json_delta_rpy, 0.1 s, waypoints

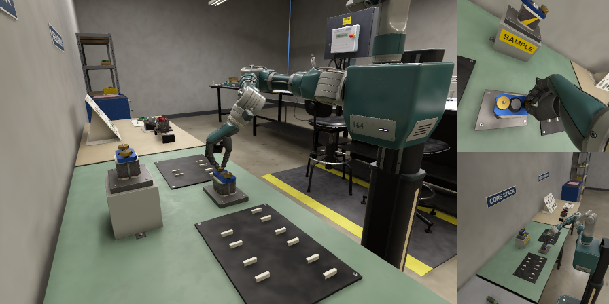R 449 -255 98, -1 0 -100, 90 -45 -1, 6, tips 15 36 124, 24 57 126, 7 58 126, -10 40 66, -21 39 60. Base. Camera 781 460 390, -43 -85 -31, -89 46 -3

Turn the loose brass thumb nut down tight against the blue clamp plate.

{"arm": {"position": {"x": 0.5, "y": -0.2, "z": -8.7}, "rotation": {"roll": -0.7, "pitch": -0.2, "yaw": -55.9}, "grip": 0.09, "thumb": {"thumb_x": -0.7, "thumb_y": 0.5, "thumb_z": -0.1}, "index": {"index_x": 0.8, "index_y": 6.2, "index_z": 1.8}, "middle": {"middle_x": -0.9, "middle_y": -2.4, "middle_z": 0.4}, "ring": {"ring_x": -0.1, "ring_y": 0.1, "ring_z": -1.7}, "little": {"little_x": 0.2, "little_y": 0.0, "little_z": 0.1}}, "base": {"forward": 0.0, "left": 0.1, "turn_left": 0.0}}
